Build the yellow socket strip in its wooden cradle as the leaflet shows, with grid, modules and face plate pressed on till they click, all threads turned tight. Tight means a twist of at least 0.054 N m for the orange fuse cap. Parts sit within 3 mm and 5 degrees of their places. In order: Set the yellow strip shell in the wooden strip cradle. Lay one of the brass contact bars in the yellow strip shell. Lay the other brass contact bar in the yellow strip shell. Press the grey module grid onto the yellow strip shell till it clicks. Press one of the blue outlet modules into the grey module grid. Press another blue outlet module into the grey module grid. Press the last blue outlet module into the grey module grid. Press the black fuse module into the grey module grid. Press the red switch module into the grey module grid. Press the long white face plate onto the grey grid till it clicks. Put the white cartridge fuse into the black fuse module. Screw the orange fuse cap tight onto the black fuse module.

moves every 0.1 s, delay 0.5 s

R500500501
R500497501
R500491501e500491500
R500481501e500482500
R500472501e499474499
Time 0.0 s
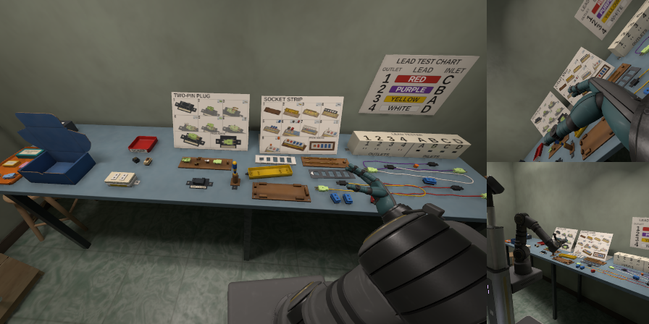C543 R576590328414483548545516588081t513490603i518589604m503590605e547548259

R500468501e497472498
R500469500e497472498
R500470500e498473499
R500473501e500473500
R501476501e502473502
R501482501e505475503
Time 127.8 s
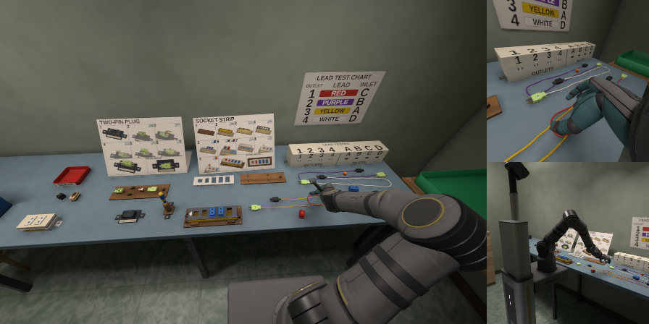C542 R583654375473581552589501545033t513508604i513570605m505537562e573562284

R562502512500521500500
R558506511500519500500
R548513510500516500500
R537519507500512499500
R524521505500508499500
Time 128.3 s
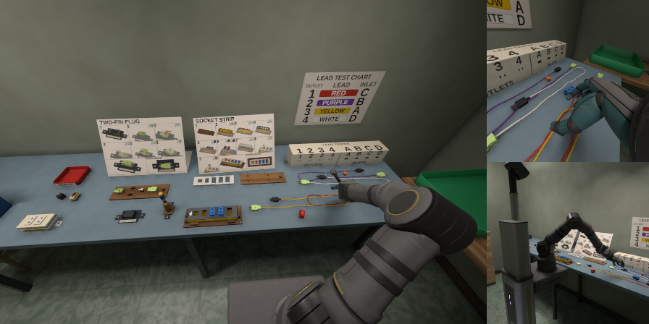C542 R611654380490581557599500516033t513508604i513570605m505537562e574567291

R515517503500505499500
R507511502
hold
hold
hold
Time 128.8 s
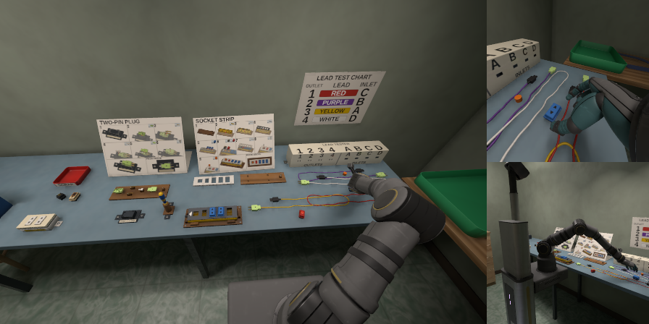C542 R632659384504581558600501493033t513508604i513570605m505537562e577578299

hold
hold
hold
R500502502500501500500
R500505505
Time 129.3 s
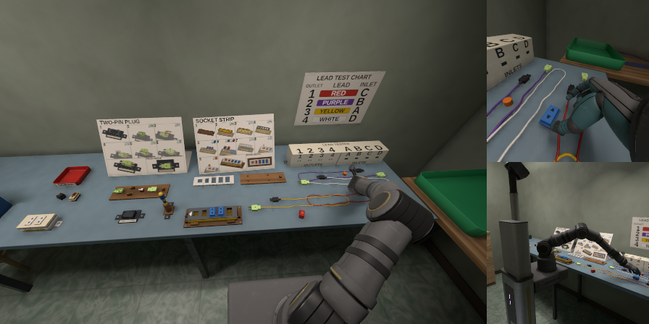C542 R635663385506581558599500490033t513508604i513570605m505537562e578581300

R500511509
R500515512
R500516512
R500515511
R500511508
R501506505
R500503503
hold
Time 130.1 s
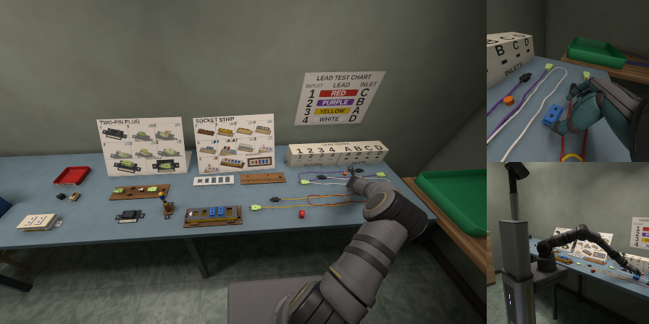C542 R635667388507581558599500489033t513508604i513570605m505537562e578586303

hold
hold
hold
hold
hold
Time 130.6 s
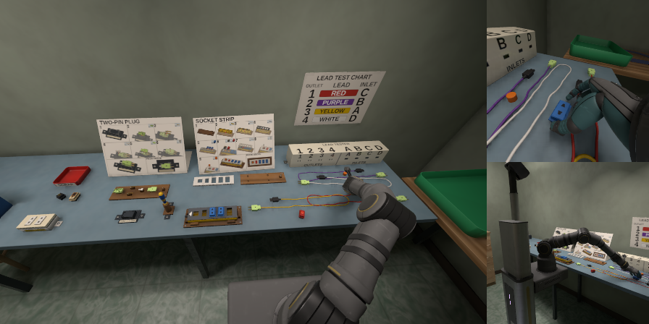C542 R635670390507581558599500489033t513508604i513570605m505537562e578590305

Rt500506500i500494500
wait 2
Rt500505500i500495500
Ri500495500
Rt500504500
hold
Rt500514498i501487498m500500498
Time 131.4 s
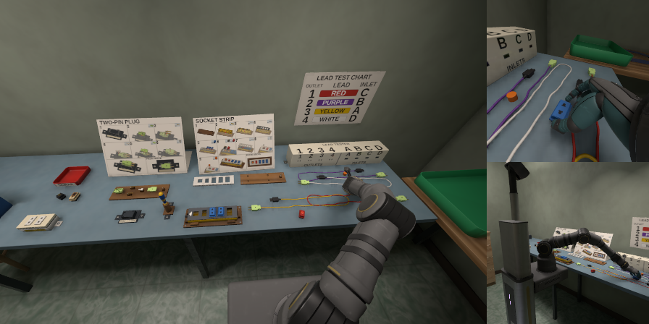C542 R635670390507581558599500489026t513513604i513565605m505537562e578590305

Rt502524494i503478493m500500497
Rt502526493i503475492
Rt502528492i503473491m500500497
Ri503474491
Rm500500497
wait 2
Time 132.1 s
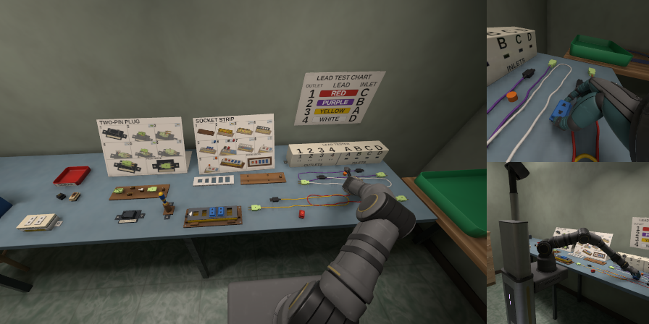C542 R635670390507581558599500489020t513516604i512561605m505537559e578590305

R500495500m500500498
R499490500
R497478500
R492468498500498500500t502528491m500501498
R481461496500494500500
R469462492500489500500
R455471489500484500500e489458477
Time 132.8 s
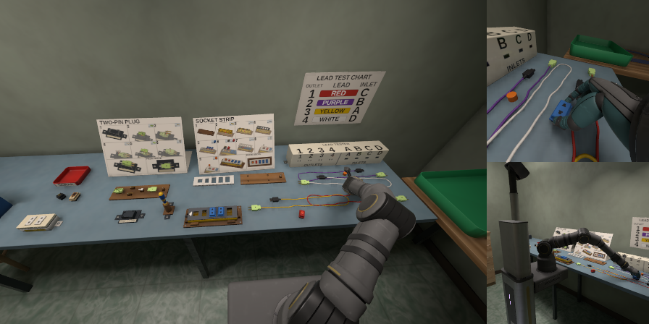C542 R635669390507581558599500489020t513516605i512560605m506537555e578589305

R444483487500481500500e489462476
R437493485500479500500e491468476
R433498485500477500500e493474477
R432500484500477501500e496479477
R432500485499477501500e498483478
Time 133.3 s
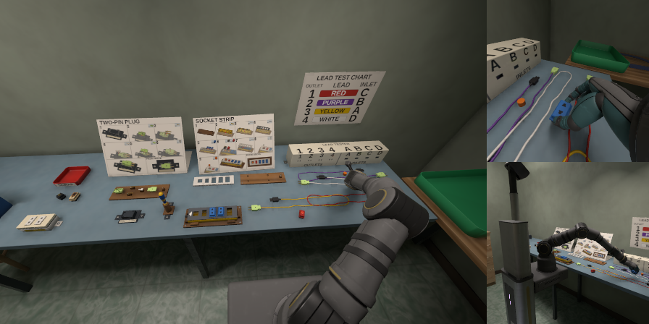C542 R628657389503581558600500496020t513517605i512561605m506538553e575576299

R432500485499477501500
R432500485500477500500
R432500485500476500500
R432500486500476501500
R432500486500476501500
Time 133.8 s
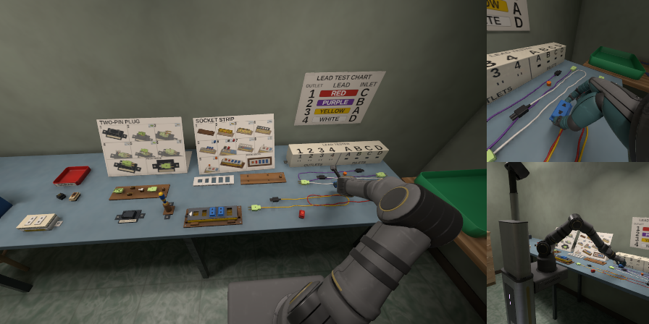C542 R602654383486581557597499526020t513517605i512561605m506538553e572565289

R432500486500477501500
R433500486500477500500e502499493
R433500486500477500500
R433500486500477501500
R433500486500477501500
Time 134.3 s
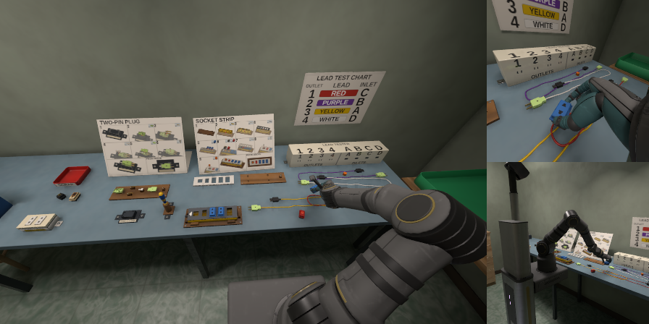C542 R574654377468582548583500555020t513517605i512561605m506538553e572561283

R432500486500477501500
R432500487500477500500
R432499488500477500500t501527491
R432499488500477500500
R432500487500477500500
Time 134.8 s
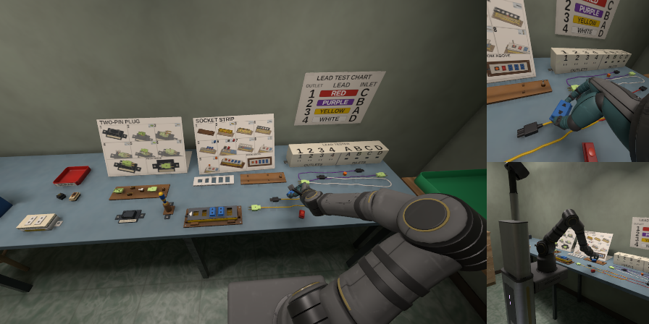C542 R546654371454581536561500579020t513517605i512561605m506538553e572560282

R431500485500477501500
R432500484500477501500e489507524
R433501485500477501500e487508526
R440505487500480500500e487511528
R450511490500483500500
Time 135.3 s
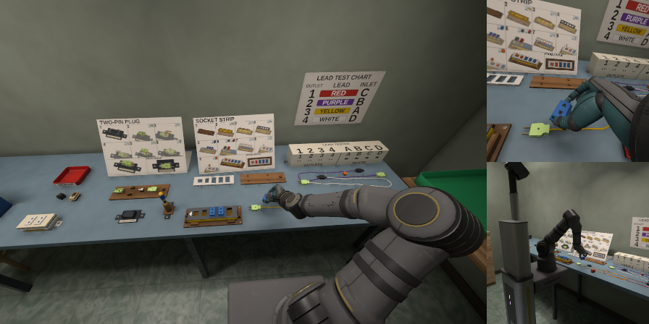C542 R517654365445582519533499594020t512517604i512561605m506538553e569561288

R465514493500488500500
R479514496
R490509498500497500500
R497505499
hold
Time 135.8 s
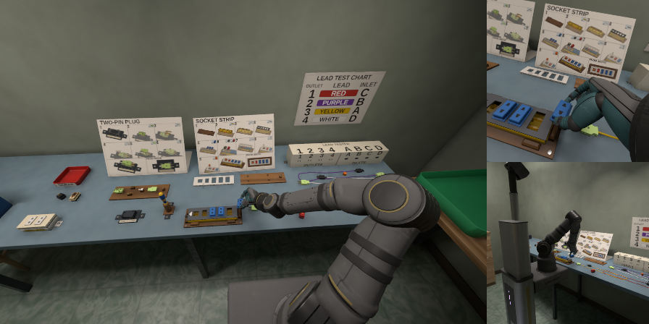C542 R490655358442581502502499600020t512517604i512561605m506538553e564565299

hold
hold
hold
hold
hold
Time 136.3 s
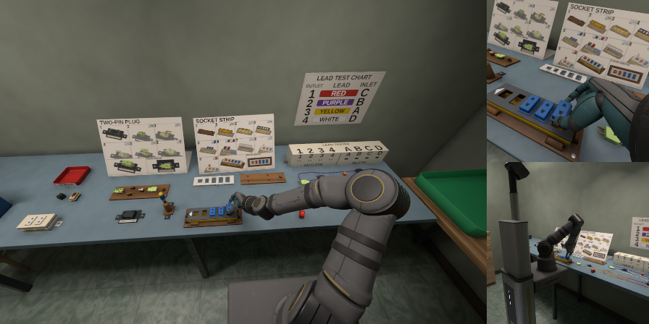C542 R483659357442581497494499600020t512517604i512561605m506538553e562568304

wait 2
R500501500
R500502500499500501500
R500504500
R500506500
R500508500
R500508501
R500507501
R500506501
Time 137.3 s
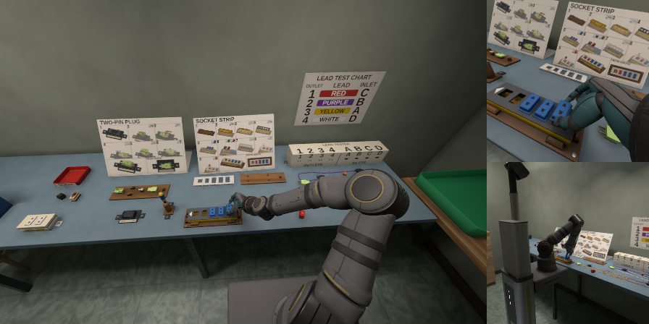C542 R483660357442581496494500600020t512517604i512561605m506538553e563569304

hold
hold
hold
R500504500
R500507500
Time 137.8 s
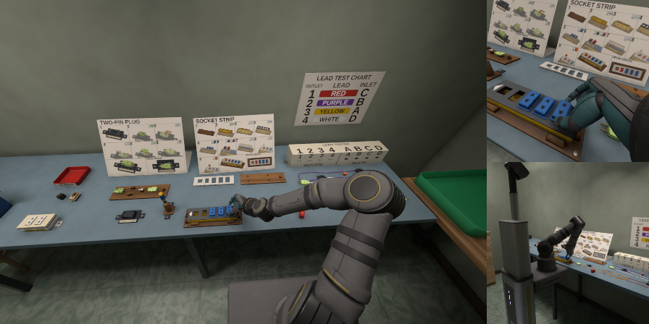C542 R489667358441581496494500600020t512516604i512561605m506538553e570576308

R500511500
R500515500
R500516500499500500500
R500515501t502527492
R500510500
